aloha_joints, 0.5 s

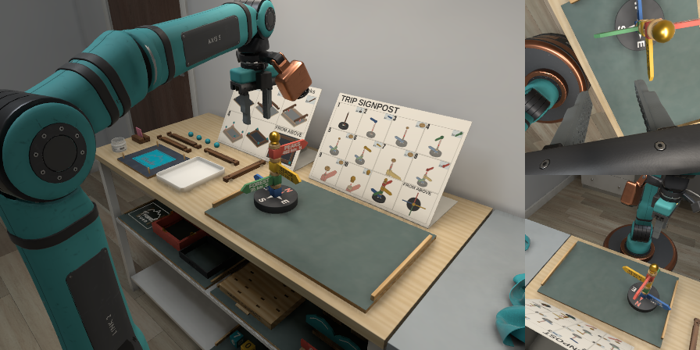R joints -28 -8 94 0 94 115, 512 240 313, 1 0 -100, 100 6 1, 50. Camera 40 -519 624, 47 75 -47, 83 -55 -3
[-0.490, -0.135, 1.636, -0.002, 1.632, 2.004, 0.45]

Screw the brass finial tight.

[-0.489, -0.146, 1.644, -0.001, 1.641, 2.003, 0.45]
